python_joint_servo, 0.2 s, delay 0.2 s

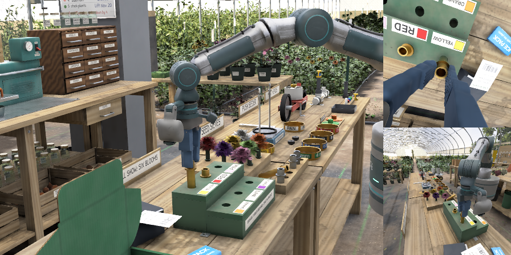R joints -16 62 51 0 67 38, 744 200 186, -1 0 -100, 37 93 0, 22. Torso joints 271. Base. Camera 642 1566 613, 6 -97 -23, -100 -6 -3
arm.servo_j([-0.273, 1.090, 0.887, 0.001, 1.166, 0.655])
arm.gripper.move(0.022)
torso.move(0.271)
base.move(0.000, 0.000, 0.000)

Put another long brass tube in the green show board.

arm.servo_j([-0.274, 1.159, 0.901, -0.005, 1.079, 0.659])
arm.gripper.move(0.036)
